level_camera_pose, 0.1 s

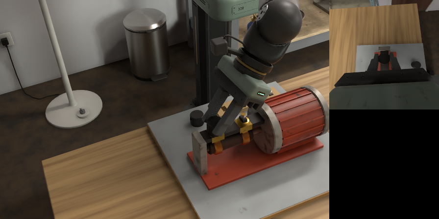R 48 567 605, -53 81 -25, -42 0 91, 31. Camera 706, -6 65 75, 100 8 0
R512642401447581475458500591031

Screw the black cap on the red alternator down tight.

R513642401449581470450501586046
